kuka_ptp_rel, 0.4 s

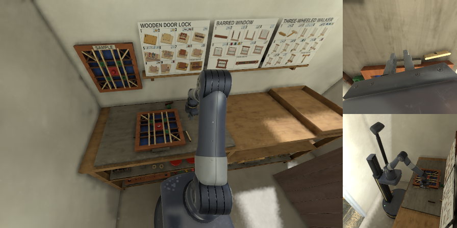R joints 10 51 77 -1 52 69, 564 -87 96, -1 -1 -100, -98 -21 1, 21. Torso joints 545. Base. Head -8 48. Camera 19 142 769, 66 -10 -74, -15 -99 0

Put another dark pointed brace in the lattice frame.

PTP_REL {A1 5.53, A2 8.15, A3 -15.94, A4 0.36, A5 7.31, A6 -41.24}
GRIP(20.4)
